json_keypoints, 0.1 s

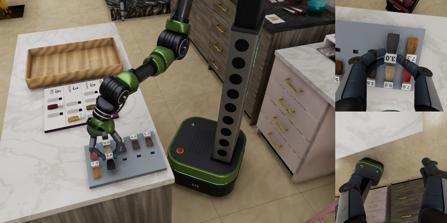R 663 -178 98, 2 1 -100, 47 -88 0, 126, tips 0 -75 146, 12 74 147, -12 74 147. L 183 805 58, -23 20 -95, 76 64 -5, 21, tips 0 18 145, 12 -20 146, -12 -20 146. Base. Camera -258 1334 845, 29 -69 -67, -92 -38 0
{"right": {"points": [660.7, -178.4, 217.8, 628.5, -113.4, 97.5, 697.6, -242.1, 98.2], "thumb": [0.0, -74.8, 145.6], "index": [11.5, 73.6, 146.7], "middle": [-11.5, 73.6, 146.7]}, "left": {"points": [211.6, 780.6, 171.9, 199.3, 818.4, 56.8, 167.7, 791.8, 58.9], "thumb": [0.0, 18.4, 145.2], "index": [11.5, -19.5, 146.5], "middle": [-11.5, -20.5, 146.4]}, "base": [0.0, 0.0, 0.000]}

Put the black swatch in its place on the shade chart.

{"right": {"points": [660.6, -178.5, 217.8, 628.5, -113.4, 97.5, 697.6, -242.2, 98.1]}, "left": {"points": [212.3, 780.1, 177.5, 194.1, 812.9, 62.8, 174.0, 796.0, 64.2], "thumb": [0.0, 10.0, 142.8], "index": [11.5, -12.5, 144.4], "middle": [-11.5, -14.3, 145.1]}, "base": [-0.1, -0.1, 0.000]}
